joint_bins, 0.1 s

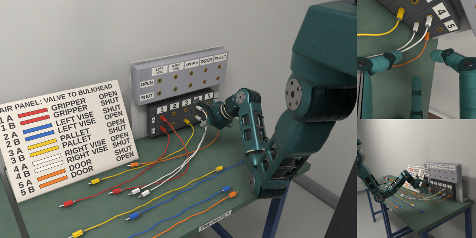R joints 22 14 115 32 -95 58, 574 -143 132, 74 -34 -58, -9 -90 41, 53, tips 0 -35 153, 30 17 153, -30 17 153. Torso joints 705. Base. Camera -265 531 739, 74 -45 -50, -50 -86 5

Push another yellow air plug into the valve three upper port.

109 120 139 100 136 160 92 128 128 128 128 128 128 128 128 128 128 128 128 128
